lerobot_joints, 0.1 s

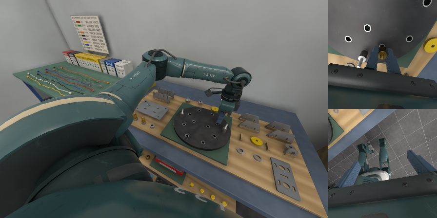R joints 124 46 -74 112 -49 115 -101, 303 -180 344, 0 0 -100, 0 -100 0, 110. L joints 98 33 -103 83 -82 82 -21, 530 169 66, 0 -1 -100, 94 35 0, 19. Torso joints 352. Base. Head 49 40. Camera 85 64 440, 50 58 -64, 76 -65 0
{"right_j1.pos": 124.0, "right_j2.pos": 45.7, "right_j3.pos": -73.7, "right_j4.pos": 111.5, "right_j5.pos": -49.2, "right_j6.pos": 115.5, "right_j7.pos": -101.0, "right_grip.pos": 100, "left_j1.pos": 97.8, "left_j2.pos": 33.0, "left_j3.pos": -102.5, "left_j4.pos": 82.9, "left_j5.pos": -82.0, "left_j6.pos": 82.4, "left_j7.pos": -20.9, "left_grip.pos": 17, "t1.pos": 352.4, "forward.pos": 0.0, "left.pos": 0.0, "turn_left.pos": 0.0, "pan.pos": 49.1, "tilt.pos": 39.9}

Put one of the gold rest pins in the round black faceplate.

{"right_j1.pos": 124.0, "right_j2.pos": 45.7, "right_j3.pos": -73.7, "right_j4.pos": 111.5, "right_j5.pos": -49.2, "right_j6.pos": 115.5, "right_j7.pos": -100.9, "right_grip.pos": 100, "left_j1.pos": 97.4, "left_j2.pos": 33.0, "left_j3.pos": -102.7, "left_j4.pos": 83.1, "left_j5.pos": -82.3, "left_j6.pos": 82.0, "left_j7.pos": -20.7, "left_grip.pos": 9, "t1.pos": 352.4, "forward.pos": -0.1, "left.pos": 0.0, "turn_left.pos": 0.0, "pan.pos": 49.0, "tilt.pos": 39.9}
